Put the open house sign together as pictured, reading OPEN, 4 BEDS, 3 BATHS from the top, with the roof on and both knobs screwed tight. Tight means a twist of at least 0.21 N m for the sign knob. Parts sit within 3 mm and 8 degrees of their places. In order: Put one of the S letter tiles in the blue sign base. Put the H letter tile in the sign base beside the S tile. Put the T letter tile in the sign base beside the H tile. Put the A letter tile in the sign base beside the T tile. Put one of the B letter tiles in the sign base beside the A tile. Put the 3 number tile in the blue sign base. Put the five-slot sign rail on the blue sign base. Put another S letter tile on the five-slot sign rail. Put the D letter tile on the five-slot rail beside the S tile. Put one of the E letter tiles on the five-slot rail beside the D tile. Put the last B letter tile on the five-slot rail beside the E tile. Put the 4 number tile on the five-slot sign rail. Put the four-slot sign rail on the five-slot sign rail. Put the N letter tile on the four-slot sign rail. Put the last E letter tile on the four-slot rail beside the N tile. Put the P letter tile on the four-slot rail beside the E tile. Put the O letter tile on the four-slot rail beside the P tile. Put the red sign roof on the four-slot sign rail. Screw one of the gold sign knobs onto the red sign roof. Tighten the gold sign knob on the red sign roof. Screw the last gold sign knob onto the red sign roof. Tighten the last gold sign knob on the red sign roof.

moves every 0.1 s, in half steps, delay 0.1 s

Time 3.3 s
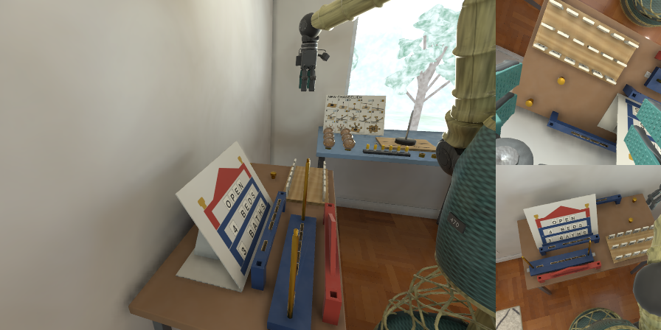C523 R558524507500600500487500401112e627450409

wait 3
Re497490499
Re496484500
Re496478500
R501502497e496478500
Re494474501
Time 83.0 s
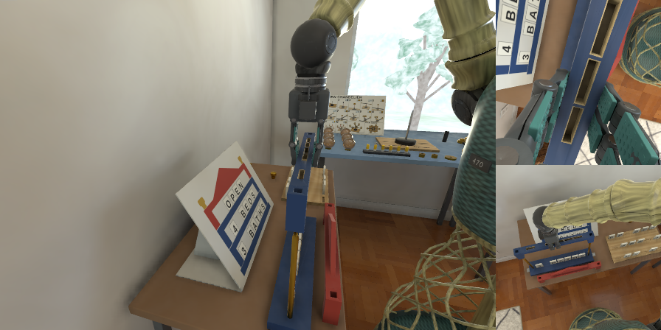C523 R531549379500600500596500471032e606416434

R503524501
R501524502
R500528500
R500532500
R500546500
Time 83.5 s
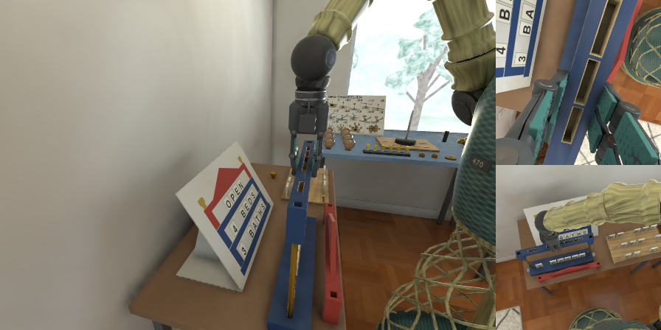C523 R531556379500600500596500471032e603418432

R500560500
R500570500
R500574500
R500574500
R500574500
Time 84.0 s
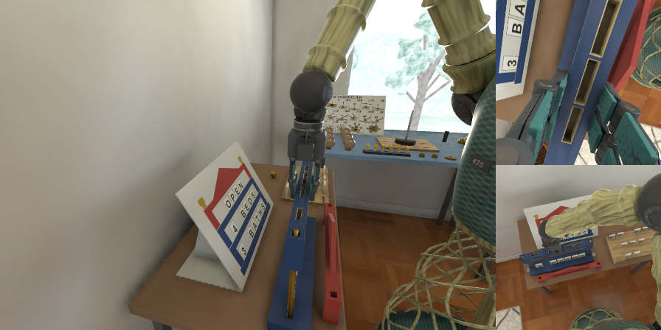C523 R531572379500600500596500471032e594424426

R501574502
R503574501
R502572499
R500572500
R502564499
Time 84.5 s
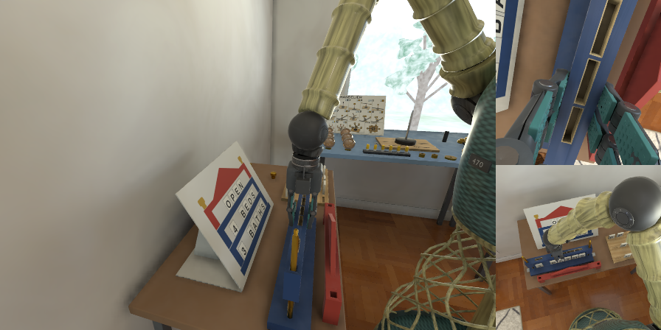C523 R531593379500600500596500471032e582435419

R503554501
R501536502
R502522499
R502514499
R502512499
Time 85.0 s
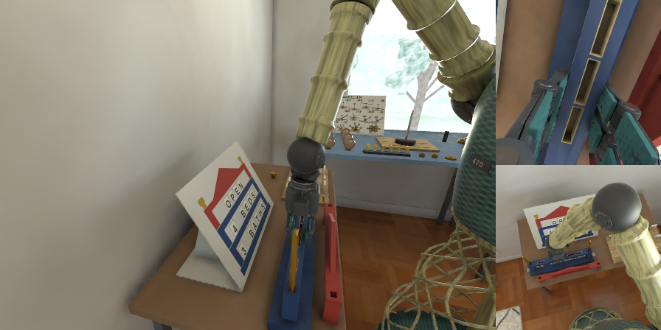C523 R531606379500600500596500471032e576443414

hold
hold
R500502500
hold
R500498500
hold
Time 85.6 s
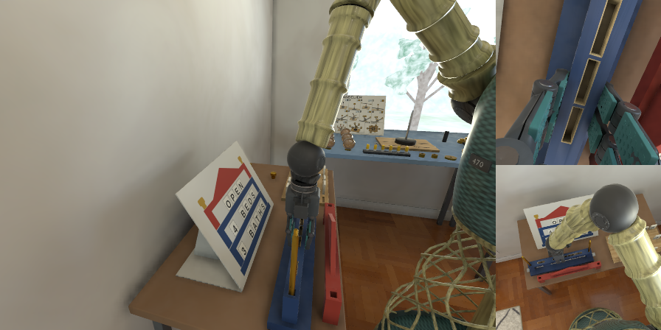C523 R531608379500600500596500471032e575444413

hold
hold
R500500500500500500514
hold
hold
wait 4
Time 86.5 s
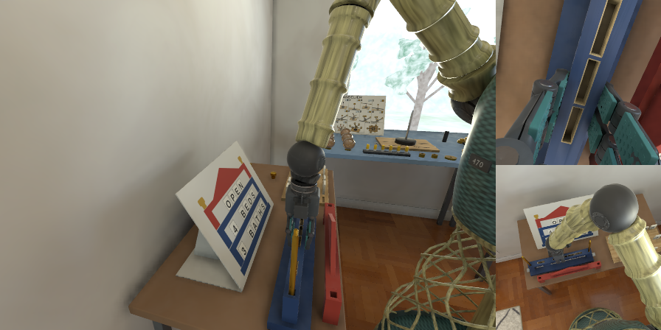C523 R531608379500600500596500471035e575444413

hold
hold
R500492500
R500482500
R500464504
R498450513502500499497
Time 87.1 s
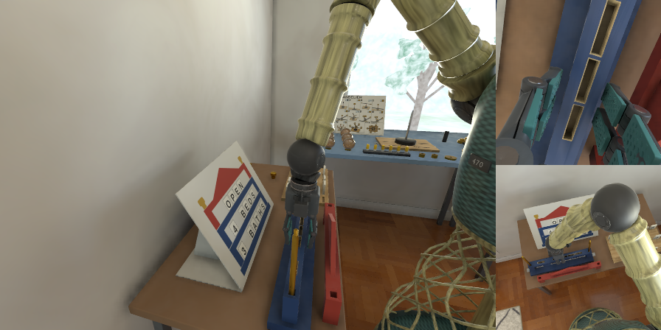C523 R531606379500600500596500471046e576443414

R490442534
R480444561502500499496
R473448584502500499500
R472456593503500498500
R476468600
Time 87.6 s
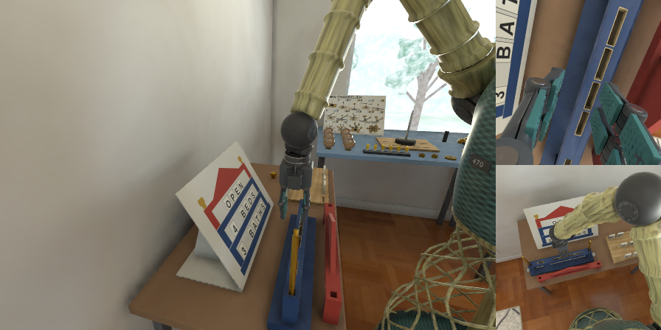C523 R527592391500600501596500471042e582434427

R482480606503500498496
R491494610504500500500
R499506612506500499500
R510514608
R517520606503500498495
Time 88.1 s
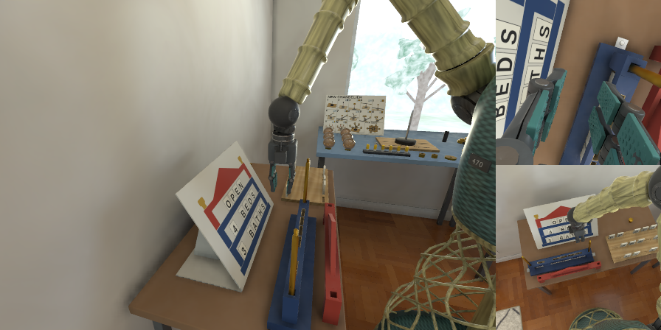C523 R523588420501600504596500471038e586432447

R522520608504500500500
R524518607506500499500
R526518606
R527520605504500500500
R530522605504500500500
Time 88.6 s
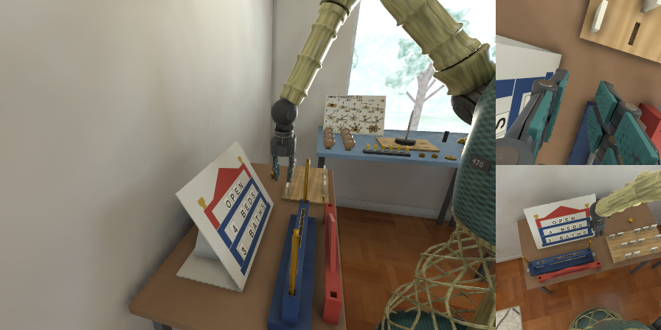C523 R530594453503600508596500471033e590434465

R532520604506500499497
R533518603505500497497
R533518603503500498500
R533518603504500500500
R536518604506500499500e518512550
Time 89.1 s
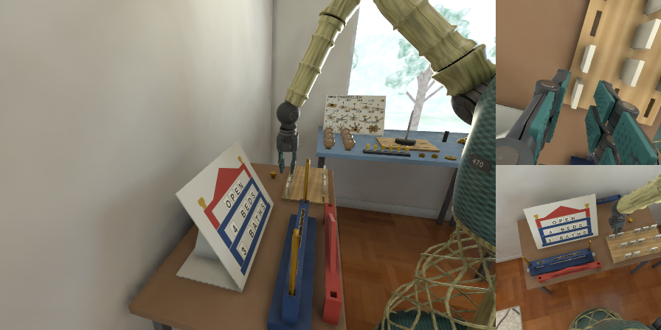C523 R538599478504599510596499471030e594436477

R537518601e519514552
R534518601504500500500e520514549
R531516591504500500500
R527514573
R517516544503500498500
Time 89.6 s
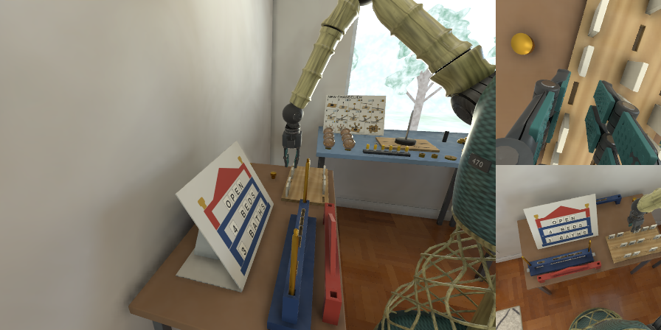C523 R547604506505599513596500471030e600440492

R505518516
R498514501
hold
hold
hold
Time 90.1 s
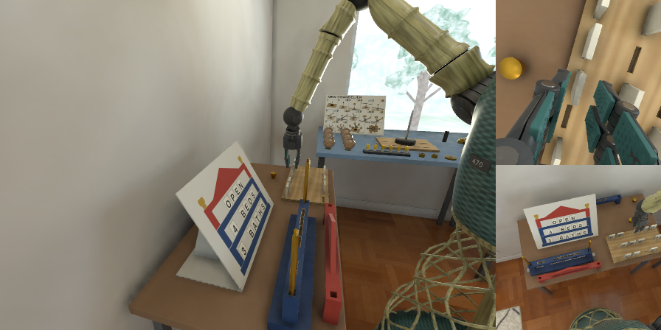C523 R549608512506599515596499471030e598443494

hold
R499502498499500498500
R497504499499500494500
R491508501497500490500
R487512501496500486500
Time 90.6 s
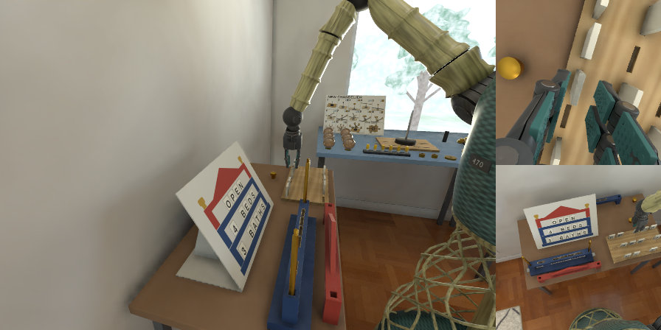C523 R549608512508599514596497471030e598444495

R489516502496500486500
R491520501497500490500
R497532499499500494500
R499540498
R499536498
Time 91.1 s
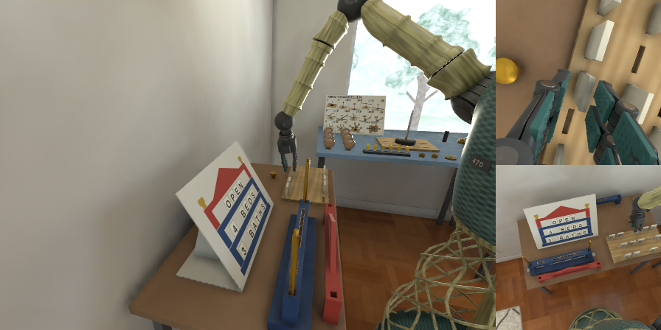C523 R547614512518598511595486471030e594452500

R499524498
R502510499
hold
hold
R500498500500500500471
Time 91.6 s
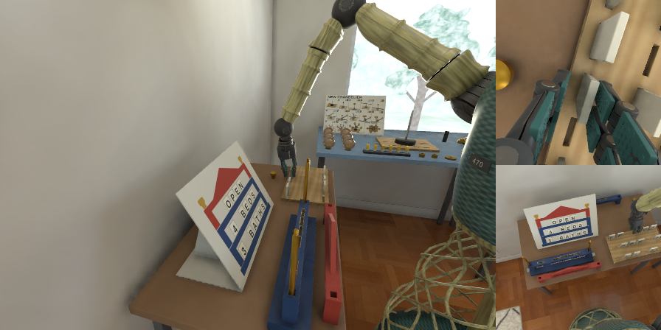C523 R547619512518598511595486471030e591456500

hold
R499500498
hold
R491498501
R493490500
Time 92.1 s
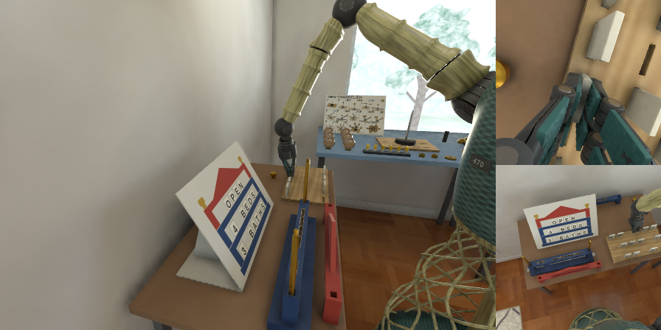C523 R547619512519598511595485471008e591456500

R493476500
R493454500500500504500
R492440495
R493440476
R486444453
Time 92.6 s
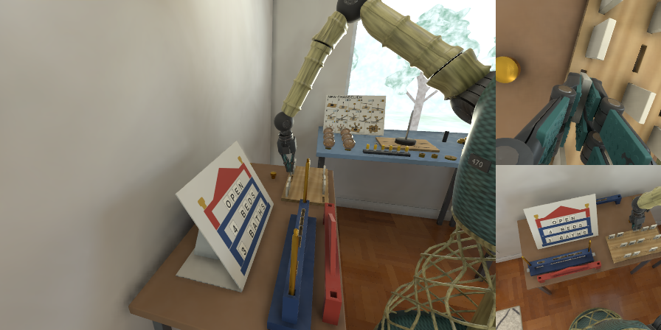C523 R546611512517598511595487471007e596450500

R480442431501500502500
R476438417e508456451
R474440409501500502500e505460450
R471444408501500502500
R469450404499500503500
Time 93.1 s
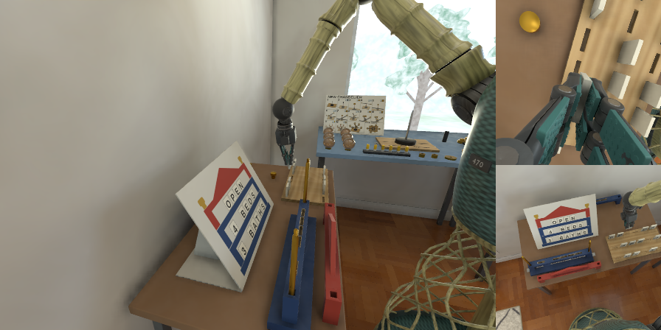C523 R541595493515598512595489471007e598438487

R467454401499500503500
R468460398499500503500
R468464398500500504500
R468470396
R470476395499500503500
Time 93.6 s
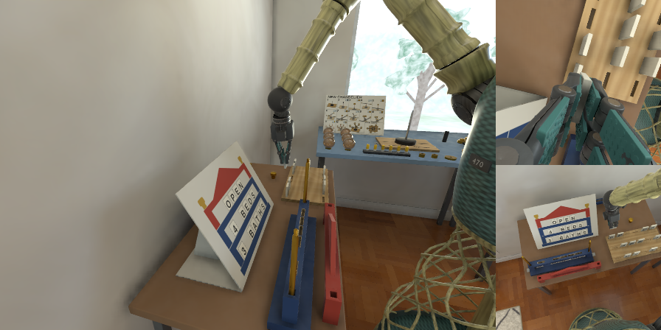C523 R532583466512598513595492471007e596431470

R472480394500500504500
R474480394
R478476392502500503500
R483474394500500504500
R496480391
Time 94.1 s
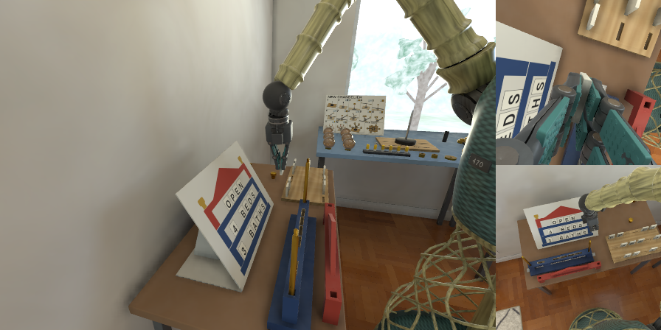C523 R525577437509599514596495471007e593427450

R513490392499500503500
R534506401500500504500e505490434
R553522413e507492438
R561540438499500503500e502498441
R557556464
